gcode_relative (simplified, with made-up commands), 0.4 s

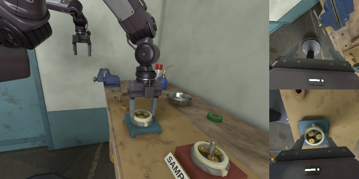R 188 -578 72, 0 0 -100, 60 -80 0, 70. L 511 -34 240, 0 0 -100, 0 -100 0, 110. Base. Camera -196 -670 291, 90 30 -31, 33 -94 6

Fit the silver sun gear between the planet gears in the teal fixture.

T1 G91 G1 X0.4 Y1.0 Z3.0 A0.0 B0.0 C0.0 S80.8
